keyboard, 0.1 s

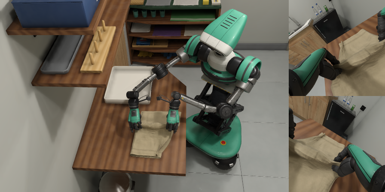R -137 1475 1166, 15 99 -6, -11 -5 -99, 5, tips 16 29 124, 21 46 124, 4 51 123, -12 48 120, -28 88 109. L 44 1476 1152, -16 99 -4, 10 5 99, 4, tips 17 -32 123, 22 -48 125, 4 -53 122, -13 -48 122, -27 -85 110. Base. Camera 1552, -5 71 70, 100 7 0

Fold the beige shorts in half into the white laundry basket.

R> r5 w1 x5 L> r5 x4
